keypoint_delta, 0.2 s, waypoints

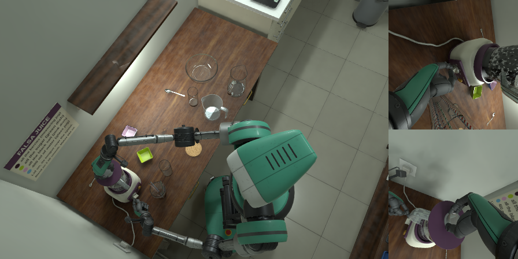R -472 1445 355, -1 100 0, -71 -1 -70, 26, tips 15 22 124, 22 59 124, 5 67 124, -10 43 56, -22 42 51. L -352 1681 287, 1 23 97, 55 -81 18, 0, tips 33 -78 94, 28 -117 118, 5 -40 64, -10 -38 59, -22 -37 55. Base. Camera 1794, -4 93 37, 100 4 0

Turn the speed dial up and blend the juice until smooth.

R496520502494498490515500511t504538486i498483493m500482494r500500500l500500500 L500498506500499500500499500t500500501i501508503m500500500r500500500l500500500 B500500500
